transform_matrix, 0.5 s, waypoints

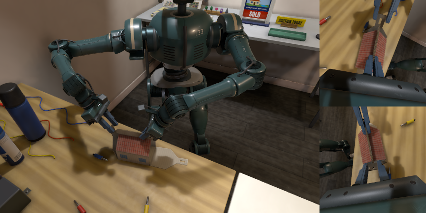R 395 -311 962, 15 48 -87, 96 -30 0, 27. L 433 -192 941, -18 -56 -81, -96 29 0, 4. Base. Camera 956 -145 1552, -75 3 -67, 6 100 -3
right matrix: 0.257 0.955 0.147 0.395 0.826 -0.296 0.479 -0.311 0.501 -0.001 -0.865 0.962; gripper: 0.027
left matrix: -0.236 -0.956 -0.176 0.433 -0.773 0.294 -0.562 -0.192 0.589 0.003 -0.808 0.941; gripper: 0.004
base: 0.000 0.000 0.000

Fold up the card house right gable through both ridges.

right matrix: 0.257 0.955 0.147 0.398 0.826 -0.296 0.480 -0.302 0.502 -0.002 -0.865 0.963; gripper: 0.022
left matrix: -0.236 -0.956 -0.175 0.433 -0.777 0.294 -0.557 -0.192 0.583 0.004 -0.812 0.942; gripper: 0.000
